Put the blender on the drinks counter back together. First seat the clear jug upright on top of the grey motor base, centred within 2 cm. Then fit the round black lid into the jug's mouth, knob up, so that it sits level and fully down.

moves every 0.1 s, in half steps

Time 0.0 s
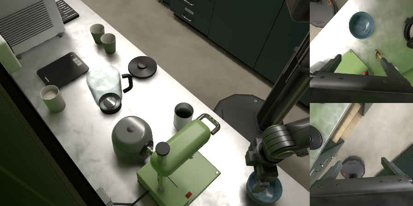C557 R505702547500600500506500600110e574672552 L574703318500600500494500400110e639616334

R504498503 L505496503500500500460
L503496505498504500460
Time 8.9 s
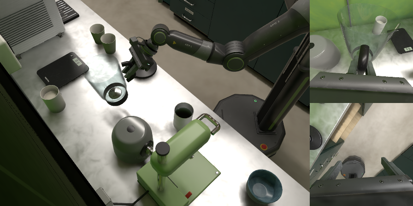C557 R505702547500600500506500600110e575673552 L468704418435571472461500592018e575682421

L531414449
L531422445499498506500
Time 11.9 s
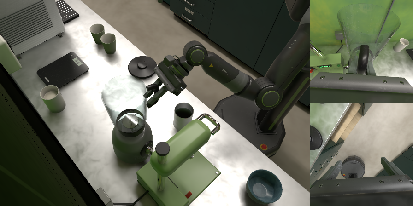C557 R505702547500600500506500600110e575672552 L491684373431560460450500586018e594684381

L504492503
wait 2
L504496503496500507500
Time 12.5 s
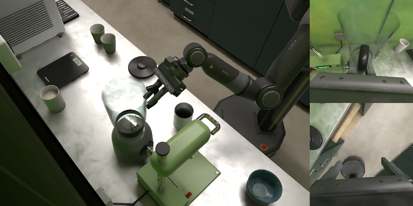C557 R505702547500600500506500600110e575672552 L491685373430558459450500586018e595685382

L504516503
L504518503
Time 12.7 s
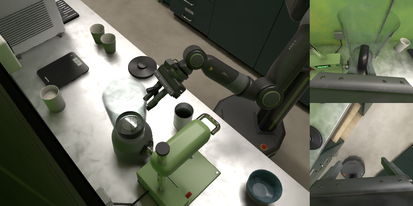C557 R505702547500600500506500600110e575672552 L491688373430558459450500586018e596686383

L505514503
L505508503
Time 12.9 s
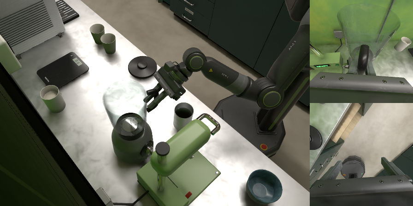C557 R505702547500600500506500600110e575672552 L491691373430558459450500586018e597687383

L504506503500500500525
hold
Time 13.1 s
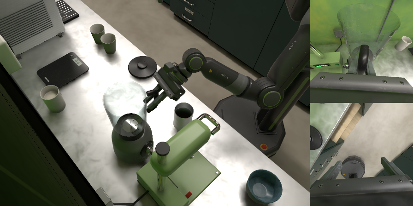C557 R505702547500600500506500600110e575672552 L491691373430559459450500586018e597687384

L504500503
hold
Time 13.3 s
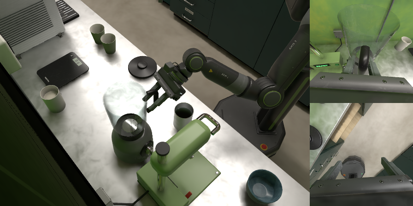C557 R506702547500600500506500600110e575672552 L491691373430558459450500586040e597687384

hold
hold
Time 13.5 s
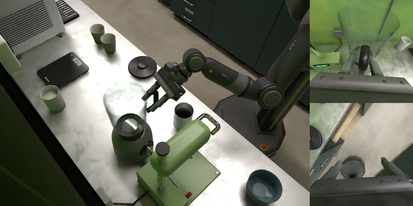C557 R505702547500600500506500600110e575672552 L491691373430558459450500586043e597687384

hold
hold
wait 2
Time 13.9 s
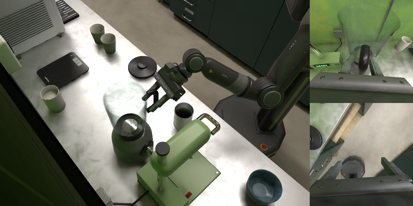C557 R505702547500600500506500600110e575672552 L491692373430558459450500586043e597688384

hold
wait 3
L520488512
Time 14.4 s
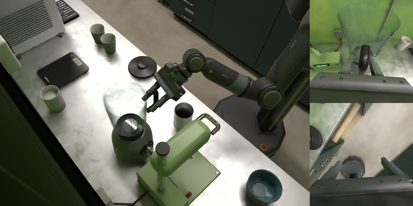C557 R505702547500600500506500600110e575672552 L492691373430558459450500586043e597688384

L540478524
L562466537
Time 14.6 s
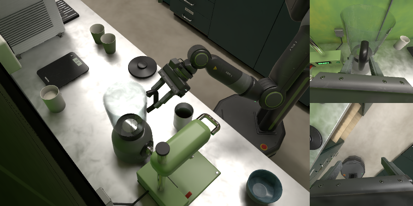C557 R505702547500600500506500600110e575672552 L497689376430558459450500586043e599689384

L572456549500502498531
L552462565506510491500
